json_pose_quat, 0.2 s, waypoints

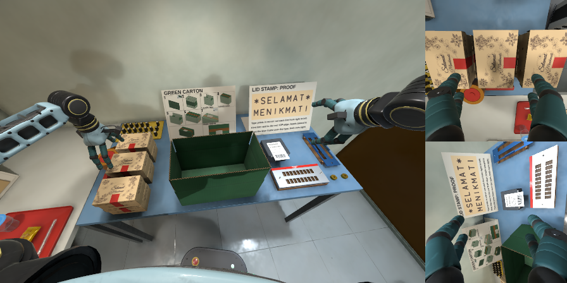R 496 -298 372, 64 4 -76, -76 -4 -64, 104, tips 18 -60 131, 19 60 131, -19 60 131, -19 -60 131. L 430 442 216, -1 0 -100, -98 -20 1, 112, tips 18 66 131, 19 -66 131, -19 -66 131, -19 66 131. Base. Head 6 49. Camera 130 8 668, 66 6 -75, 10 -100 0
{"right": {"position": [0.496, -0.298, 0.372], "rotation": [0.249, -0.681, 0.647, -0.235], "gripper": 0.104, "thumb": [0.018, -0.060, 0.131], "index": [0.019, 0.060, 0.131], "middle": [-0.019, 0.060, 0.131], "ring": [-0.019, -0.060, 0.131]}, "left": {"position": [0.430, 0.442, 0.216], "rotation": [0.000, 0.774, -0.634, -0.004], "gripper": 0.112, "thumb": [0.018, 0.066, 0.131], "index": [0.019, -0.066, 0.131], "middle": [-0.019, -0.066, 0.131], "ring": [-0.019, 0.066, 0.131]}, "base": [0.000, 0.000, 0.000], "head": [0.098, 0.851]}

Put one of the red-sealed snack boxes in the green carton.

{"right": {"position": [0.497, -0.298, 0.372], "index": [0.019, 0.060, 0.132], "middle": [-0.019, 0.060, 0.132]}, "left": {"position": [0.430, 0.443, 0.171], "rotation": [-0.001, 0.773, -0.634, -0.003]}, "head": [0.101, 0.851]}
